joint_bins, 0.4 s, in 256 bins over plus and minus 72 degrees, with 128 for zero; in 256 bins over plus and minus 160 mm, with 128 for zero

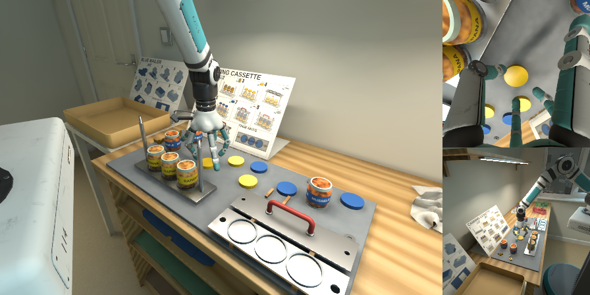R joints -37 46 98 0 36 33, 502 333 882, 0 0 -100, 100 7 0, 67, tips 0 -41 147, 111 -36 131, 25 34 147, -24 33 147, -111 -36 131. Torso joints 753. Base. Camera 227 -247 1252, 43 76 -48, 87 -49 -1

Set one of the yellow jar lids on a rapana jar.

128 130 127 128 127 128 107 128 128 128 128 128 128 128 128 128 128 128 128 128 128 128 128 128 128 128
